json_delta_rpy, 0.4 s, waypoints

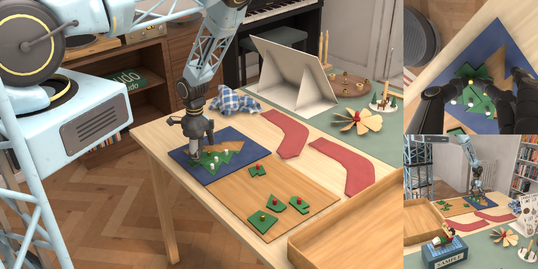R 660 154 44, 1 5 -100, 92 40 2, 7, tips 0 -16 175, 30 95 176, 0 14 177, -30 94 176. Camera -253 -632 861, 66 55 -52, 59 -80 -9

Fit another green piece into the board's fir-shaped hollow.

{"arm": {"position": {"x": -2.8, "y": 1.2, "z": -2.9}, "rotation": {"roll": -1.5, "pitch": -3.8, "yaw": 0.0}, "grip": 0.00, "thumb": {"thumb_x": 0.0, "thumb_y": 24.0, "thumb_z": -12.0}, "index": {"index_x": 0.0, "index_y": -0.1, "index_z": -0.7}, "middle": {"middle_x": 0.0, "middle_y": -37.0, "middle_z": -22.1}, "ring": {"ring_x": 0.0, "ring_y": 0.1, "ring_z": -0.1}}}
